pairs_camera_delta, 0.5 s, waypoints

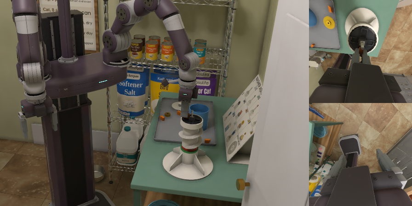R -408 97 1308, -3 89 46, -84 23 -50, 94. L 123 41 1497, -3 89 46, -21 44 -87, 11. Base. Camera 968, 3 -89 -46

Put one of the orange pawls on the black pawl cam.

R: position x=+0 y=+0 z=+0 | L: position x=+0 y=+10 z=+4 rotation rx=-0.1 ry=+0.1 rz=-0.1 grip=-11 | base forward=+0 left=+0 turn_left=+0.0
